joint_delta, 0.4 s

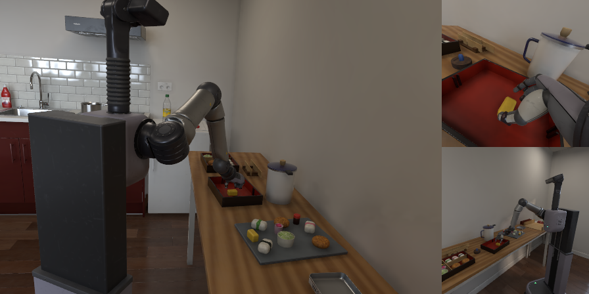R joints 122 0 -7 108 10 34 52, 564 -207 50, 45 34 -83, 61 -79 0, 33, tips 13 8 104, 13 71 106, 6 37 62, -8 34 55. Torso joints 820. Base. Camera -680 -596 557, 91 34 -25, 36 -93 7

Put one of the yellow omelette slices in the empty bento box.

R451504504472502522500499t500500500i500500500m500500500r500500499 B500500500
